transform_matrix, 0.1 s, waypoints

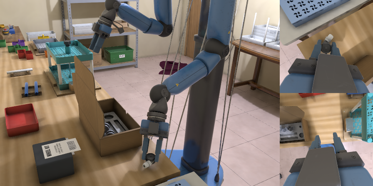R 415 -221 273, 45 0 -89, 0 -100 0, 43. L 450 356 41, 44 46 -77, 73 -68 0, 33. Base. Camera 856 961 617, -46 -78 -42, -87 50 2
right matrix: 0.891 -0.004 0.455 0.415 -0.004 -1.000 0.000 -0.221 0.455 -0.002 -0.891 0.273; gripper: 0.043
left matrix: 0.525 0.729 0.439 0.450 0.564 -0.685 0.462 0.356 0.638 0.005 -0.770 0.041; gripper: 0.033
base: 0.000 0.000 0.000

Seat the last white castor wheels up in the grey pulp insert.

right matrix: 0.893 -0.006 0.451 0.415 -0.007 -1.000 0.002 -0.221 0.451 -0.005 -0.893 0.273
left matrix: 0.485 0.771 0.413 0.453 0.632 -0.635 0.443 0.343 0.604 0.046 -0.796 0.081; gripper: 0.023
